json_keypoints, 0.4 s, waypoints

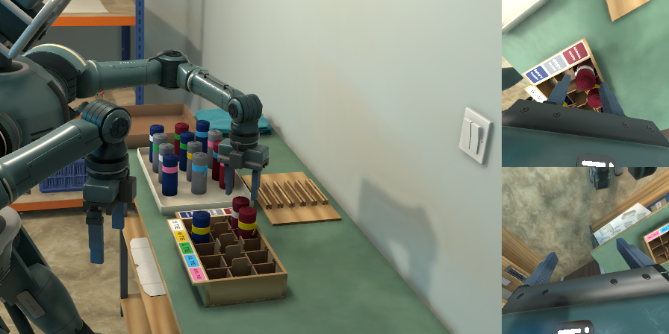R 329 -297 281, 0 0 -100, 0 100 0, 110. L 491 237 137, 1 0 -100, 96 -28 1, 54. Base. Camera 669 -1400 921, -9 91 -40, 99 12 6
{"right": {"points": [329.4, -297.5, 400.6, 329.3, -362.4, 280.6, 329.3, -232.4, 280.6]}, "left": {"points": [489.2, 237.5, 256.8, 526.5, 226.9, 137.4, 455.5, 247.6, 136.3]}, "base": [0.0, 0.0, 0.000]}

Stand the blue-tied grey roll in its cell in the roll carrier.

{"right": {"points": [329.3, -297.5, 400.9, 329.2, -362.5, 280.8, 329.2, -232.5, 280.9]}, "left": {"points": [451.6, 302.7, 285.9, 488.7, 292.1, 166.4, 417.7, 312.9, 165.4]}, "base": [0.0, 0.1, 0.000]}
